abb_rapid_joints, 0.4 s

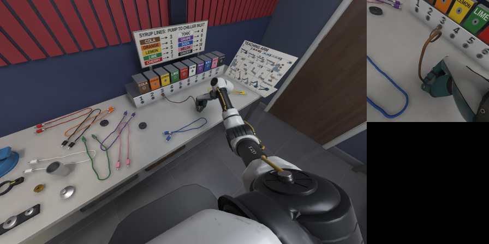R joints 41 31 63 58 -85 -34, 567 -389 26, -13 23 -97, 88 47 -1, 0, tips 16 38 125, 17 54 126, 6 44 66, -10 42 58, -22 40 53. Torso joints 353. Base. Head -25 48. Camera 79 -38 600, 58 -28 -76, -42 -91 1
MoveAbsJ [41.1,31.4,63.0,58.4,-84.7,-33.9], vmax, fine, tool0;
g_MoveTo 0.0;
Set_thumb [16.2,38.2,124.9];
Set_index [17.1,54.3,126.1];
Set_middle [6.4,43.8,66.1];
Set_ring [-10.3,42.1,58.3];
Set_little [-21.8,40.0,52.9];
Set_torso [352.7];
Set_base [0.0,0.0,0.0];
Set_head [-25.0,48.0];

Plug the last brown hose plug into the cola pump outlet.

g_MoveTo 16.8;
Set_thumb [15.2,24.3,123.9];
Set_index [15.1,69.3,125.1];
Set_middle [6.5,43.4,73.9];
Set_ring [-10.2,41.5,63.8];
Set_little [-20.9,39.4,56.8];
Set_base [0.0,0.1,0.0];
